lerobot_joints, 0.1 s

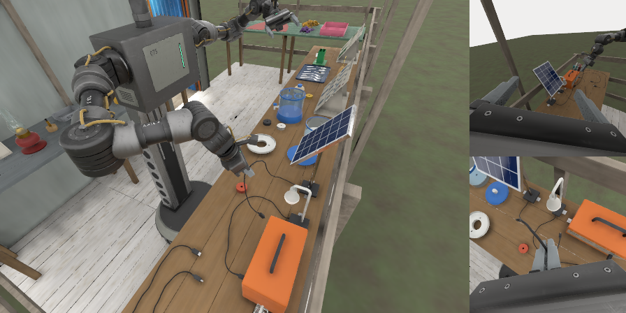R joints 86 42 -89 104 -60 -11 103, 594 -188 1084, 35 36 -87, 71 -70 0, 2. L joints -23 75 58 117 -48 31 -113, 452 432 1370, 66 -73 -19, -74 -59 -32, 110. Torso joints 873. Camera 825 -646 1635, -39 62 -68, 87 50 -4
{"right_j1.pos": 86.0, "right_j2.pos": 41.8, "right_j3.pos": -89.2, "right_j4.pos": 104.2, "right_j5.pos": -59.6, "right_j6.pos": -11.3, "right_j7.pos": 103.3, "right_grip.pos": 2, "left_j1.pos": -22.7, "left_j2.pos": 74.9, "left_j3.pos": 58.0, "left_j4.pos": 117.4, "left_j5.pos": -48.3, "left_j6.pos": 31.5, "left_j7.pos": -113.2, "left_grip.pos": 100, "t1.pos": 873.5}

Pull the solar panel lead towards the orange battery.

{"right_j1.pos": 86.0, "right_j2.pos": 41.8, "right_j3.pos": -89.2, "right_j4.pos": 104.3, "right_j5.pos": -59.6, "right_j6.pos": -11.3, "right_j7.pos": 103.3, "right_grip.pos": 0, "left_j1.pos": -22.7, "left_j2.pos": 74.9, "left_j3.pos": 58.0, "left_j4.pos": 117.4, "left_j5.pos": -48.3, "left_j6.pos": 31.5, "left_j7.pos": -113.2, "left_grip.pos": 100, "t1.pos": 873.5}
